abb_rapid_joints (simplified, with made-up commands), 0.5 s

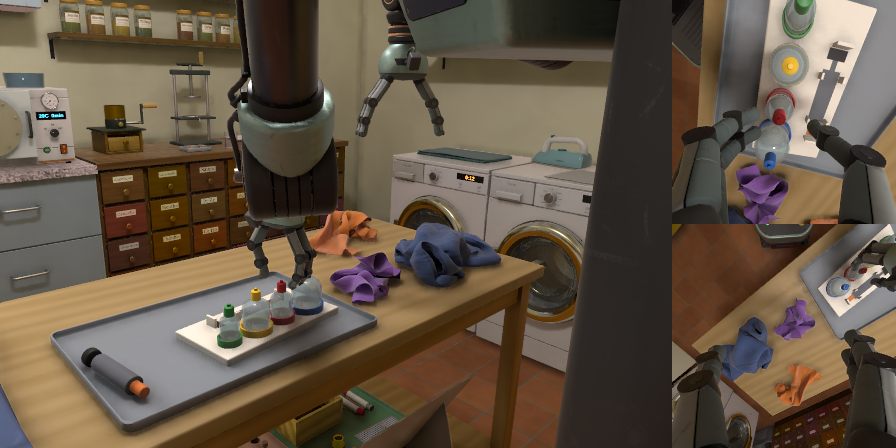R joints 61 -22 47 -11 -110 -74, 642 -28 341, 0 0 -100, 0 100 0, 126, tips 0 -75 146, 12 74 147, -12 74 147. L joints 24 -4 71 -4 -95 -130, 548 204 100, 0 0 -100, 66 75 0, 52, tips 0 35 146, 12 -34 147, -12 -33 146. Torso joints 886. Base. Camera -309 260 429, 95 -17 -27, -17 -99 2
T_ROB_R: MoveAbsJ [61.2,-22.1,47.1,-11.2,-109.7,-74.2], v10, fine, tool0;
T_ROB_R: g_MoveTo 126.1;
T_ROB_R: Set_thumb [0.0,-74.9,145.6];
T_ROB_R: Set_index [11.5,73.7,146.7];
T_ROB_R: Set_middle [-11.5,73.7,146.7];
T_ROB_L: MoveAbsJ [24.1,-4.4,71.4,-4.2,-95.3,-130.0], v10, fine, tool0;
T_ROB_L: g_MoveTo 51.5;
T_ROB_L: Set_thumb [0.0,34.8,145.7];
T_ROB_L: Set_index [11.5,-34.2,146.8];
T_ROB_L: Set_middle [-11.5,-33.4,146.5];
Set_torso [886.0];
Set_base [0.0,0.0,0.0];

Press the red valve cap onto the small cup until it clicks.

T_ROB_R: MoveAbsJ [61.0,-22.1,47.5,-11.3,-110.0,-74.3], v10, fine, tool0;
T_ROB_R: Set_index [11.5,73.6,146.8];
T_ROB_R: Set_middle [-11.5,73.6,146.8];
T_ROB_L: MoveAbsJ [29.1,-2.3,65.8,-2.2,-94.7,-130.4], v80, fine, tool0;
T_ROB_L: g_MoveTo 56.0;
T_ROB_L: Set_thumb [0.0,36.9,145.6];
T_ROB_L: Set_index [11.5,-36.3,146.6];
T_ROB_L: Set_middle [-11.5,-35.9,146.2];
Set_base [0.1,0.0,0.0];
